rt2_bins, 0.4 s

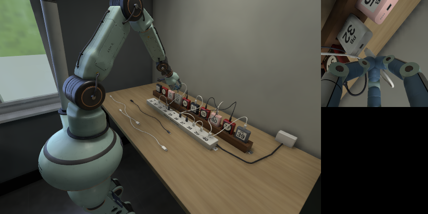R 601 129 164, 64 9 -76, 75 11 65, 0, tips 0 -7 146, 7 4 146, -7 3 146. Base. Camera -100 -619 556, 53 71 -48, 81 -58 3

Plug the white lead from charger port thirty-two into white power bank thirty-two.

0 136 124 121 130 128 124 255 128 128 128 128 128 128 128 128 128 128 128 128
